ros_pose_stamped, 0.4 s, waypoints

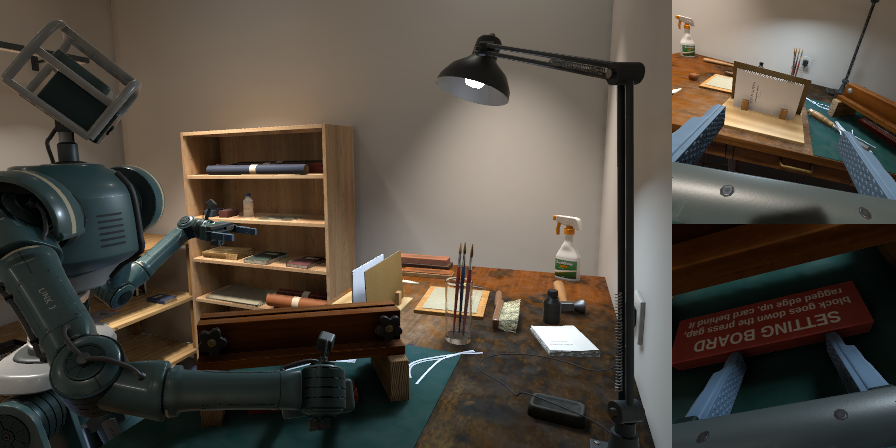R 521 -215 18, -9 81 -57, 99 12 0, 79. L 294 446 219, 90 -43 -7, -43 -90 1, 110. Base. Camera 549 -973 454, 3 99 -15, 100 -3 -3
right_pose: {position: {x: 0.5208, y: -0.2148, z: 0.0181}, orientation: {x: -0.589, y: -0.663, z: -0.308, w: 0.345}}
right_gripper: {position: 0.0795}
left_pose: {position: {x: 0.2935, y: 0.4460, z: 0.2185}, orientation: {x: 0.714, y: -0.159, z: 0.664, w: 0.155}}
left_gripper: {position: 0.1100}
base: {forward: 0.0000, left: 0.0000, turn_left: 0.000}

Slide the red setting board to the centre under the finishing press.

right_pose: {position: {x: 0.5150, y: -0.1682, z: 0.0181}, orientation: {x: -0.589, y: -0.663, z: -0.309, w: 0.344}}
left_pose: {position: {x: 0.2938, y: 0.4462, z: 0.2183}, orientation: {x: 0.714, y: -0.159, z: 0.664, w: 0.155}}
base: {forward: 0.0000, left: 0.0002, turn_left: 0.000}
